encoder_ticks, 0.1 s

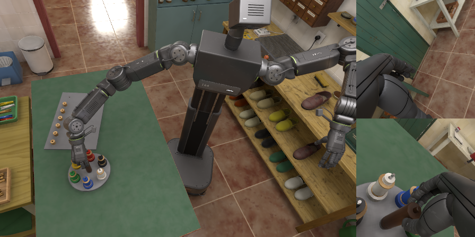R joints 26 59 -27 51 100 -53 -63, 498 -541 119, -1 -1 -100, 90 44 -1, 21, tips 13 22 104, 21 56 106, 5 57 105, -8 34 55, -18 33 50. L joints 32 123 -31 126 101 -43 23, 394 411 443, 0 0 -100, -100 0 0, 81, tips 13 10 103, 18 -89 104, 3 -90 105, -11 -90 102, -24 -88 86. Torso joints 925. Base. Camera 920 -146 1156, -61 -1 -79, -18 98 12
2344,2722,1735,2630,3186,1445,1334,21,13,22,104,21,56,106,5,57,105,-8,34,55,-18,33,50,2409,3444,1693,3482,3201,1558,2311,81,13,10,103,18,-89,104,3,-90,105,-11,-90,102,-24,-88,86,925,0,0,2048

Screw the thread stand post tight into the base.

2258,2800,1683,2810,3015,1643,1822,5,14,35,101,19,45,102,5,49,103,-8,34,52,-17,33,48,2409,3445,1693,3483,3201,1559,2313,81,13,10,103,18,-89,104,3,-90,105,-11,-90,102,-24,-88,86,925,0,0,2048
